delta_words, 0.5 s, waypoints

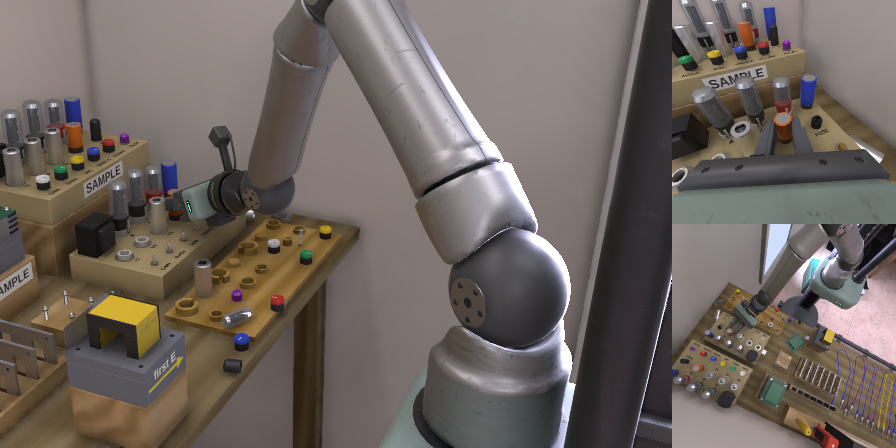R -236 585 1250, -69 39 61, 66 0 75, 21. Camera 660, 1 44 90, 100 -3 0

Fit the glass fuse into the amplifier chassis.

R up 1 away 1 open 15
